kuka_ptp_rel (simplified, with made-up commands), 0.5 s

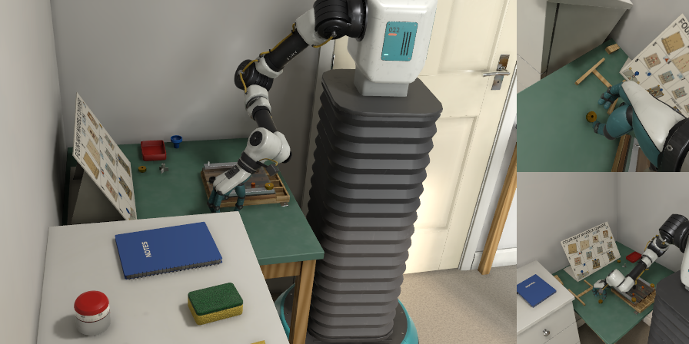R joints -37 36 113 -9 -74 96, 220 -462 58, -1 0 -100, 33 -94 0, 35, tips 15 23 124, 23 74 125, 6 72 125, -10 40 66, -21 39 60. Torso joints 452. Base. Camera 1619 -544 978, -87 10 -49, 8 99 6

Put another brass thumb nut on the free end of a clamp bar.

PTP_REL {A1 3.10, A2 -5.79, A3 -8.26, A4 -4.14, A5 6.68, A6 -2.00}
GRIP(39.2)
